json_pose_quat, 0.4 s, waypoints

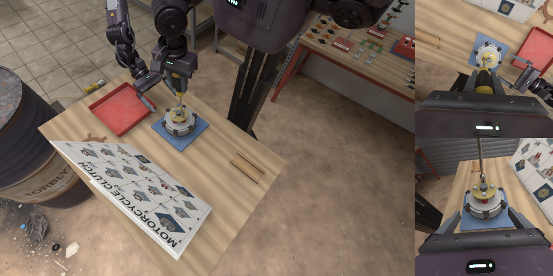R 336 -178 936, 1 84 -54, 100 -1 0, 110. L 343 -68 1105, -1 0 -100, 29 -96 0, 29. Base. Camera 611 255 1539, -38 -28 -88, -65 76 4
{"right": {"position": [0.336, -0.178, 0.936], "rotation": [0.338, -0.623, -0.618, -0.340], "gripper": 0.110}, "left": {"position": [0.343, -0.068, 1.105], "rotation": [0.002, 0.989, 0.149, -0.005], "gripper": 0.029}, "base": [0.000, 0.000, 0.000]}

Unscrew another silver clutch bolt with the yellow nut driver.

{"right": {"position": [0.337, -0.178, 0.936], "rotation": [0.338, -0.623, -0.618, -0.339]}, "left": {"position": [0.343, -0.065, 1.106], "rotation": [0.004, 0.824, 0.566, -0.006], "gripper": 0.000}}
